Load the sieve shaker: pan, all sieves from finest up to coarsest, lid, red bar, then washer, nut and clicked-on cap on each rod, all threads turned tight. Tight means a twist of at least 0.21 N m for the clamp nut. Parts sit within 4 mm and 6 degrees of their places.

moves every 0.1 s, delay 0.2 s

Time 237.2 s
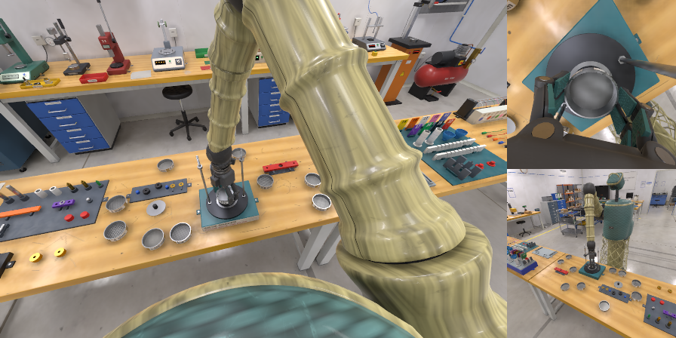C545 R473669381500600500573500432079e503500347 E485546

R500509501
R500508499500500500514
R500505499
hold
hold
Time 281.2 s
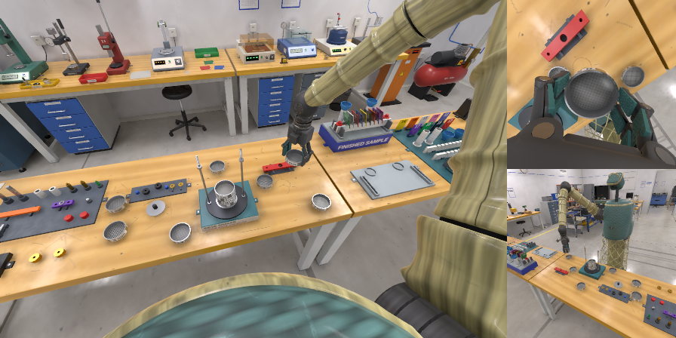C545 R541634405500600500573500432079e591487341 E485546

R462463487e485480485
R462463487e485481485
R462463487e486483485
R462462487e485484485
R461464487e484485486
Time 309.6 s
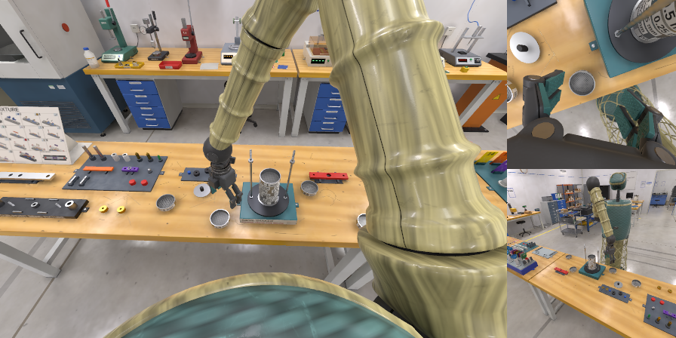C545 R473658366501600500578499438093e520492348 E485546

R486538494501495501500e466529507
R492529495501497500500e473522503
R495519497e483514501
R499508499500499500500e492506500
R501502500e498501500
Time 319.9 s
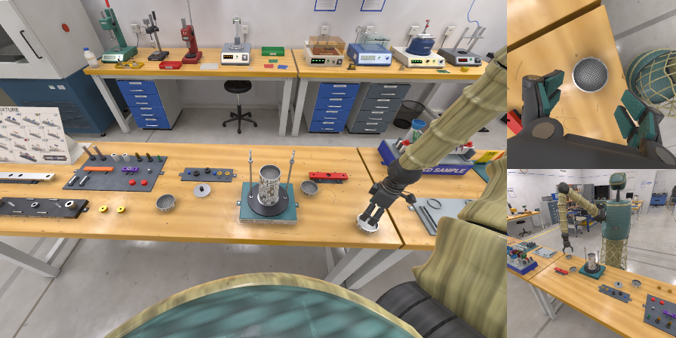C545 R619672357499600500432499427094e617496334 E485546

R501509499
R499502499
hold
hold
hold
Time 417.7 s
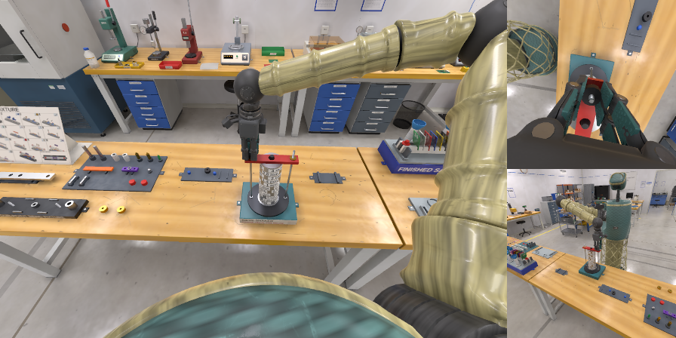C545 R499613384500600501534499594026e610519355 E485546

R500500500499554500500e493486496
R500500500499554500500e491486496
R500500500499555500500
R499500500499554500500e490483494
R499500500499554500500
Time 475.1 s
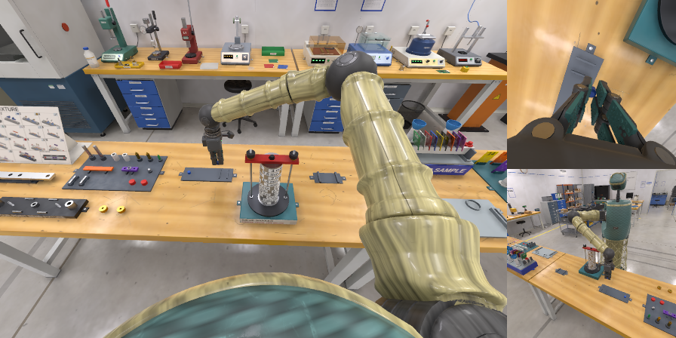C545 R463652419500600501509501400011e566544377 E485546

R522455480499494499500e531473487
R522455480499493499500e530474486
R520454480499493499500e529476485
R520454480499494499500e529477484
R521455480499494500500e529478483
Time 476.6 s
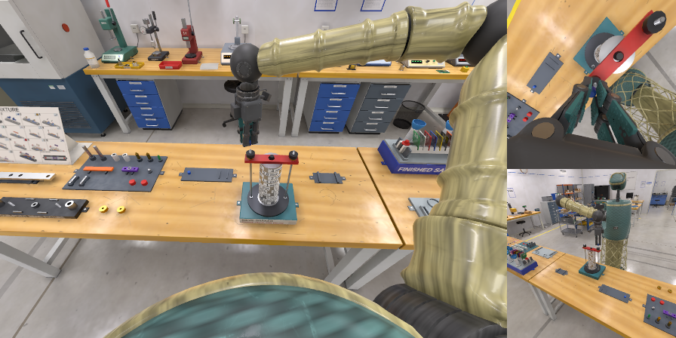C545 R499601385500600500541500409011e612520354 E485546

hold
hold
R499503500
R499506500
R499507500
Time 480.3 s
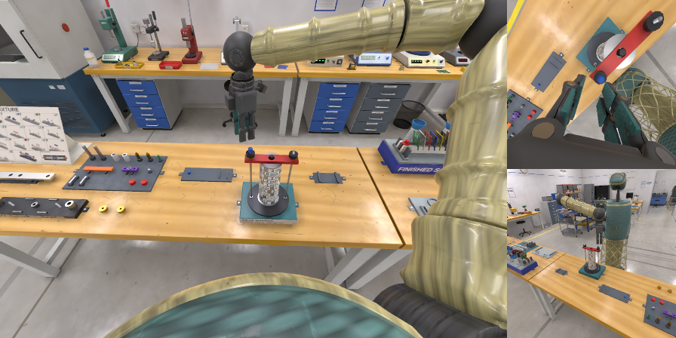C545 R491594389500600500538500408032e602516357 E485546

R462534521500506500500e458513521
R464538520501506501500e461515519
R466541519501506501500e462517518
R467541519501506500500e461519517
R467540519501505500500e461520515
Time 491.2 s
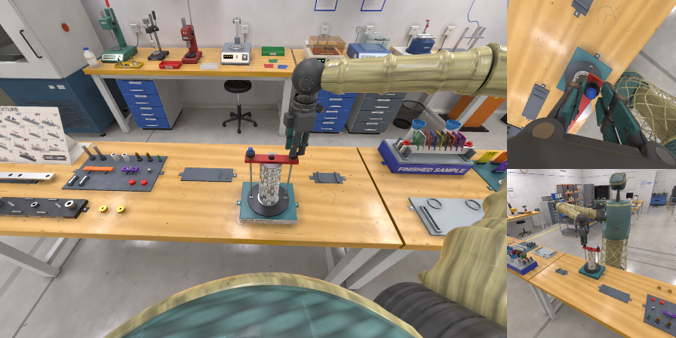C545 R537607383500600500524500403027e645532333 E485546

R499456500500500500540e500488494
R499455499500500500540e500488494
R499464500e499489495
R500478500
R500491500500500499500
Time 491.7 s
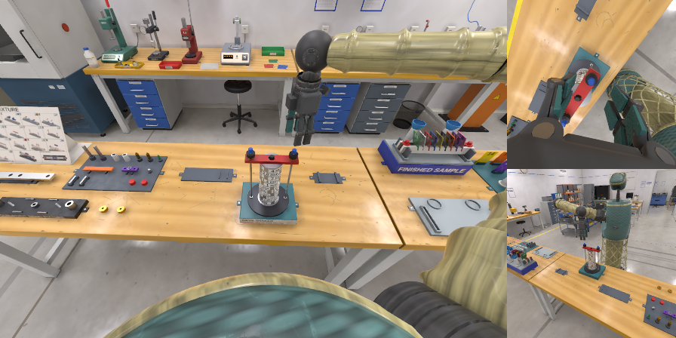C545 R537589383499600500524500403069e645526330 E485546

hold
hold
hold
hold
R498500499
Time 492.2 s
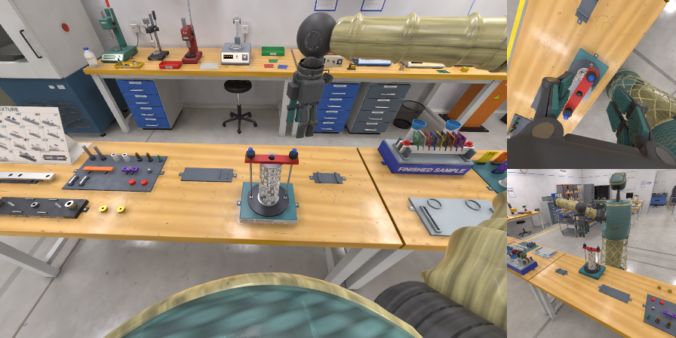C545 R537585383500600500524500403069e645525330 E485546

hold
hold
hold
hold
hold
hold
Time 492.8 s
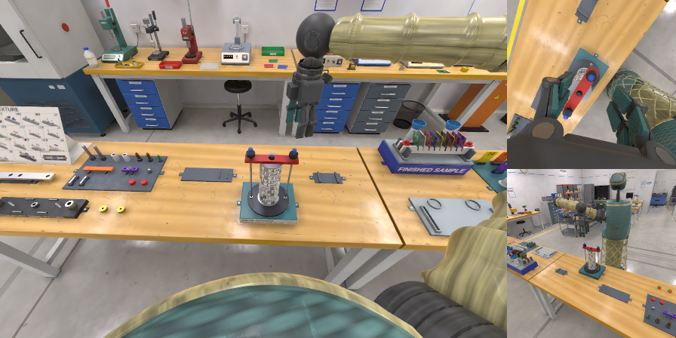C545 R536585383500600500524500403069e644525330 E485546

hold
hold
hold
hold
hold
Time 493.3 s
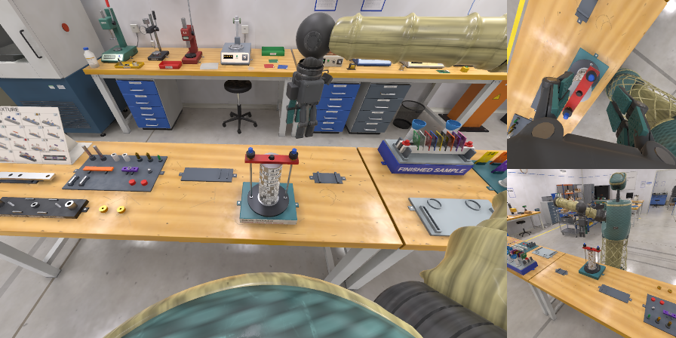C545 R536585383500600500524500403069e644525330 E485546

done
